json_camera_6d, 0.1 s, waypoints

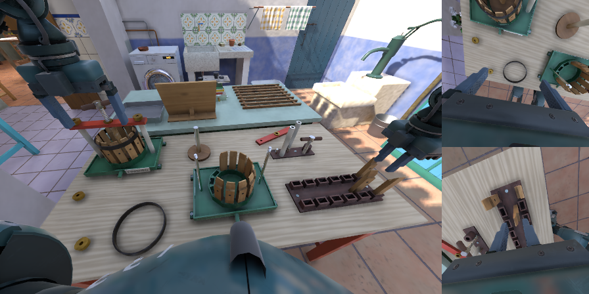R 501 49 447, 1 74 67, 4 67 -74, 31. L -293 -62 346, -1 74 67, 99 -9 11, 110. Base. Head 7 43. Camera 509, 0 -73 -68
{"right": {"position": [0.501, 0.049, 0.447], "rotation": [0.999, -0.030, 0.024, 0.038, 0.672, -0.740], "gripper": 0.031}, "left": {"position": [-0.293, -0.062, 0.346], "rotation": [-0.143, -0.664, 0.734, 0.990, -0.087, 0.115], "gripper": 0.110}, "base": [0.000, 0.000, 0.000], "head": [0.123, 0.750]}

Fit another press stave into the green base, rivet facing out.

{"right": {"position": [0.501, 0.051, 0.449], "rotation": [0.999, -0.030, 0.023, 0.038, 0.672, -0.740], "gripper": 0.031}, "left": {"position": [-0.292, -0.062, 0.345], "rotation": [-0.143, -0.664, 0.734, 0.990, -0.086, 0.115], "gripper": 0.110}, "base": [0.000, 0.001, -0.001], "head": [0.132, 0.750]}
